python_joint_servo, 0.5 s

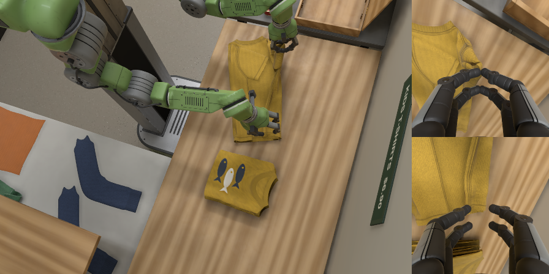R joints -5 -23 61 64 35 -96 14, 540 -135 881, 35 13 -93, 87 32 37, 31, tips 19 -24 147, 18 23 147, -18 24 147, -18 -24 146. L joints -5 2 26 88 121 143 -30, 509 173 903, 8 4 -100, 92 38 9, 0, tips 18 7 144, 18 -7 143, -18 -5 143, -18 4 143. Torso joints 770. Base. Camera 657 -511 2052, -25 23 -94, 93 33 -17
right.servo_j([-0.082, -0.402, 1.058, 1.114, 0.607, -1.677, 0.237])
right.gripper.move(0.031)
right.move_thumb(0.019, -0.024, 0.147)
right.move_index(0.018, 0.023, 0.147)
right.move_middle(-0.018, 0.024, 0.147)
right.move_ring(-0.018, -0.024, 0.146)
left.servo_j([-0.084, 0.036, 0.447, 1.529, 2.108, 2.500, -0.526])
left.gripper.move(0.000)
left.move_thumb(0.018, 0.007, 0.144)
left.move_index(0.018, -0.007, 0.143)
left.move_middle(-0.018, -0.005, 0.143)
left.move_ring(-0.018, 0.004, 0.143)
torso.move(0.770)
base.move(0.000, 0.000, 0.000)

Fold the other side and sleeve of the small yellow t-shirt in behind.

right.servo_j([-0.082, -0.404, 1.059, 1.115, 0.608, -1.677, 0.237])
right.move_index(0.018, 0.024, 0.147)
right.move_middle(-0.018, 0.024, 0.146)
left.servo_j([-0.034, 0.185, 0.389, 1.339, 2.209, 2.420, -0.723])
left.move_thumb(0.018, -0.017, 0.128)
left.move_index(0.018, 0.027, 0.120)
left.move_middle(-0.018, 0.027, 0.120)
left.move_ring(-0.018, -0.027, 0.120)
